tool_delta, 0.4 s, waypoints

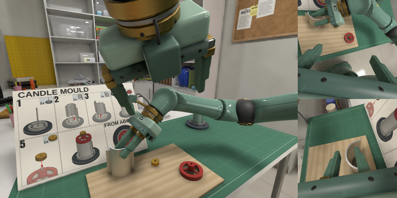R -81 249 376, -66 65 -39, -51 0 86, 32. L 26 52 233, 21 77 60, 95 -31 6, 110. Camera 1105, 0 24 97, 100 0 0

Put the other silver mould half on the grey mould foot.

R500500500501500499468 L500500500
